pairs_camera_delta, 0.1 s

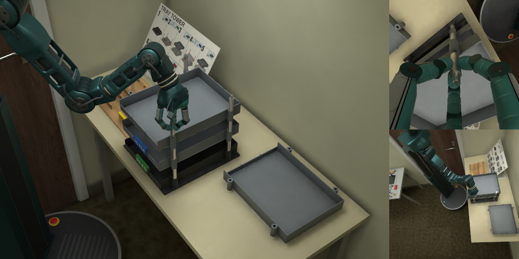R -66 -14 1570, -3 72 69, -85 -38 36, 9, tips 0 -11 152, 12 7 152, -12 7 152. Base. Camera 1363, 0 -73 -68

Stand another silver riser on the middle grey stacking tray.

position x=+0 y=+2 z=+2 grip=-9 thumb thumb_x=+0 thumb_y=+10 thumb_z=-5 index index_x=-17 index_y=-7 index_z=-10 middle middle_x=+17 middle_y=-7 middle_z=-10 | base forward=+0 left=+0 turn_left=+0.0
